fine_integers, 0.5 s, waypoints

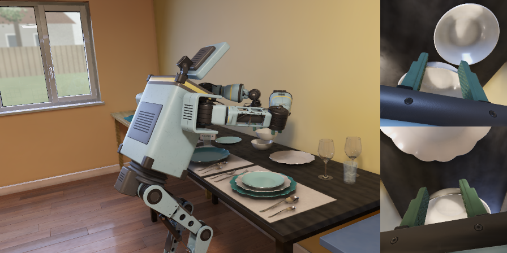R 603 -203 145, 1 12 -99, -100 1 -1, 47. L 603 -56 145, 0 -11 -99, 100 -2 0, 47. Base. Camera -732 -1361 566, 53 82 -21, 83 -55 -7
60251,-20263,14524,-21438,21702,1154,4688,60334,-5600,14484,21859,21508,-1200,4680,0,0,0

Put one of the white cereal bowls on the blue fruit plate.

60030,-19477,14725,-21433,21450,1425,4633,60024,-6560,14705,21739,21310,-1387,4605,-9652,-2808,-2599
